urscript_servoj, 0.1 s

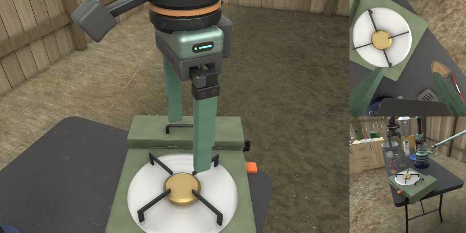R joints 14 -1 100 81 -13, 349 -89 298, 0 0 -100, -2 -100 0, 80. Camera 254 -333 527, 25 75 -61, 94 -35 -4
servoj([0.2501, -0.0219, 1.7460, 1.4179, -0.2259])
rq_move(0)

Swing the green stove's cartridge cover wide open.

servoj([0.1304, 0.0129, 1.7516, 1.3774, -0.0452])
rq_move(128)
